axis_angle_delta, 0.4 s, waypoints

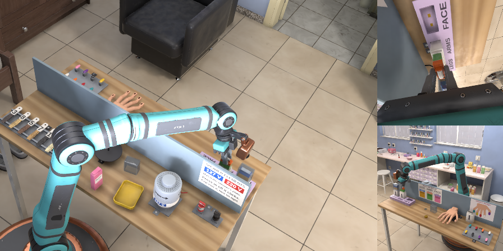R 626 -454 146, 0 -29 -96, 100 0 0, 21. Base. Camera -483 -758 1583, 61 27 -75, 53 -84 13

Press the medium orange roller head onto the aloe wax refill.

position: 0.0 0.0 -0.4; gripper: 3.2
base: 0.0 0.1 0.0
